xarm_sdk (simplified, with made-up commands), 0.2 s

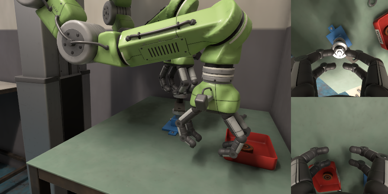R 419 -229 48, 0 0 -100, -94 35 0, 46, tips 18 -31 130, 18 31 131, -18 31 131, -18 -31 130. L 324 -24 116, 0 0 -100, 71 -71 0, 24, tips 18 20 131, 18 -20 131, -18 -15 129, -18 16 130. Base. Camera 373 -645 260, -22 94 -25, 97 24 3
right.set_servo_cartesian([419.1, -229.1, 48.4, 179.9, 0.2, -110.2])
right.set_gripper_position(310)
right.move_thumb(18.2, -31.4, 130.3)
right.move_index(18.4, 30.6, 130.6)
right.move_middle(-18.4, 30.7, 131.0)
right.move_ring(-18.4, -30.9, 130.4)
left.set_servo_cartesian([324.0, -23.8, 116.0, -179.9, 0.3, 45.1])
left.set_gripper_position(161)
left.move_thumb(18.3, 19.6, 130.8)
left.move_index(18.4, -20.2, 130.9)
left.move_middle(-18.4, -15.4, 128.6)
left.move_ring(-18.4, 16.0, 129.6)
base.move(0.0, 0.0, 0.0)

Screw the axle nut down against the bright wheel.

right.set_servo_cartesian([419.7, -228.9, 48.9, 179.9, 0.3, -110.2])
right.set_gripper_position(307)
right.move_thumb(18.2, -31.5, 130.3)
right.move_index(18.4, 31.2, 130.5)
right.move_middle(-18.4, 31.3, 130.8)
right.move_ring(-18.4, -30.4, 130.3)
left.set_servo_cartesian([329.5, -28.2, 116.4, -179.8, 0.3, 68.1])
left.move_thumb(18.3, 20.1, 131.0)
left.move_index(18.4, -19.2, 130.9)
left.move_middle(-18.4, -17.4, 129.5)
left.move_ring(-18.4, 17.3, 129.5)
base.move(0.1, 0.0, 0.0)
